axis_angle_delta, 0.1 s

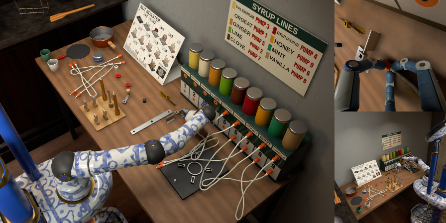R 680 26 7, 3 57 -82, -4 -82 -57, 15, tips 0 -19 132, 11 6 132, -12 7 132. Base. Camera -22 -772 1324, 38 53 -76, 81 -59 0

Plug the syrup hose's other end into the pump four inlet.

position: 0.1 0.1 0.2; rotation: -0.97 0.11 -0.22 0.2; gripper: 0.0; thumb: 0.0 0.3 -0.1; index: -0.4 -0.1 -0.3; middle: 0.5 -0.2 -0.3
base: 0.0 0.0 0.0
